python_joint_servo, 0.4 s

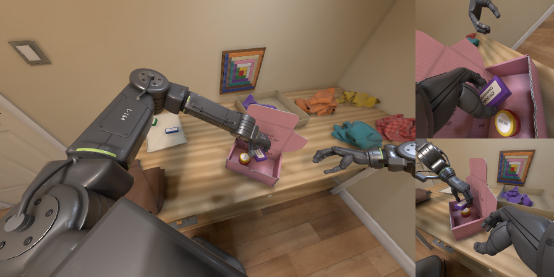R joints 75 52 -84 71 136 -67 -29, 541 -213 952, -46 44 -77, 69 72 0, 34, tips 13 16 104, 18 63 105, 3 63 105, -11 63 102, -23 65 92. L joints 96 28 -115 101 55 -36 45, 540 4 909, 11 2 -99, -66 75 -6, 40, tips 12 -11 105, 20 -63 106, 5 -64 105, -9 -36 47, -18 -36 43. Torso joints 720. Base. Head 27 48. Camera 125 34 1389, 59 30 -74, 45 -89 0
right.servo_j([1.315, 0.900, -1.474, 1.231, 2.372, -1.167, -0.507])
right.gripper.move(0.034)
right.move_thumb(0.013, 0.016, 0.104)
right.move_index(0.018, 0.063, 0.105)
right.move_middle(0.003, 0.063, 0.105)
right.move_ring(-0.011, 0.063, 0.102)
right.move_little(-0.023, 0.065, 0.092)
left.servo_j([1.667, 0.484, -2.008, 1.771, 0.966, -0.624, 0.792])
left.gripper.move(0.040)
left.move_thumb(0.012, -0.011, 0.105)
left.move_index(0.020, -0.063, 0.106)
left.move_middle(0.005, -0.064, 0.105)
left.move_ring(-0.009, -0.036, 0.047)
left.move_little(-0.018, -0.036, 0.043)
torso.move(0.720)
base.move(0.000, 0.000, 0.000)
head.move(0.469, 0.837)

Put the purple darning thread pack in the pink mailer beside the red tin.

right.servo_j([1.323, 0.901, -1.490, 1.233, 2.382, -1.161, -0.513])
right.move_middle(0.003, 0.062, 0.105)
right.move_ring(-0.011, 0.062, 0.102)
right.move_little(-0.024, 0.065, 0.092)
left.servo_j([1.510, 0.275, -2.036, 1.567, 0.810, -0.668, 0.878])
left.gripper.move(0.025)
left.move_thumb(0.013, -0.026, 0.103)
left.move_index(0.019, -0.056, 0.105)
left.move_middle(0.005, -0.056, 0.103)
